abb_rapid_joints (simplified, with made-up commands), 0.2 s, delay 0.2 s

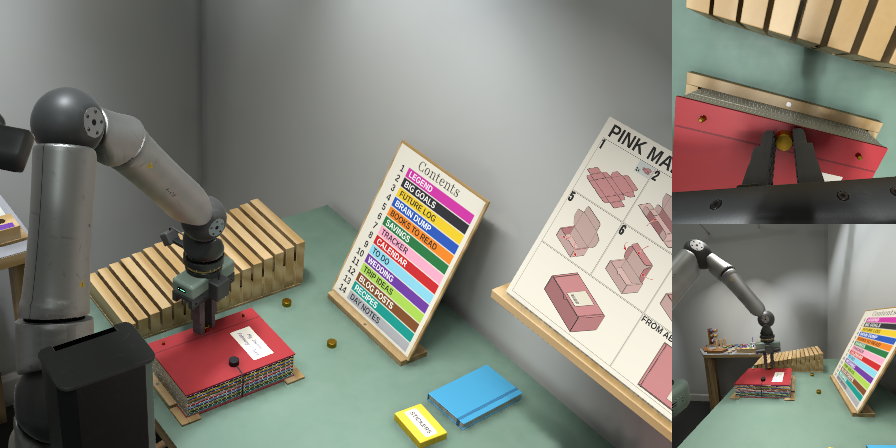R joints 26 30 -35 120 28 38 79, 284 -356 69, 0 0 -100, 35 -94 0, 17. Torso joints 493. Camera -1069 356 1282, 68 -49 -54, -56 -83 6
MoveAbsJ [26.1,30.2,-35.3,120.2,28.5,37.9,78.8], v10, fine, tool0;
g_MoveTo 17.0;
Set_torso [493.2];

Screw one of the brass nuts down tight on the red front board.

MoveAbsJ [16.1,35.3,-48.5,119.9,39.8,42.6,122.7], v300, fine, tool0;
g_MoveTo 9.8;
